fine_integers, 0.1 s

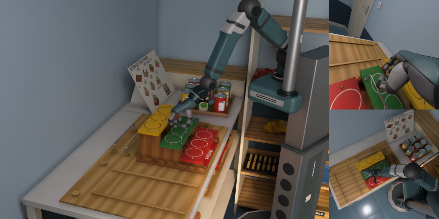R 217 554 181, -6 20 -98, 45 88 15, 7, tips 18 31 106, 18 63 108, 6 44 74. Base. Camera -896 1641 969, 68 -61 -41, -67 -75 1
21697,55395,18123,-6907,-29463,-2697,736,1799,3103,10609,1795,6324,10807,650,4354,7406,0,0,0

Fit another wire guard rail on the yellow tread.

27515,56589,18326,-8414,-29021,-2404,782,1792,3096,10608,1795,6306,10807,649,4360,7384,27,0,5
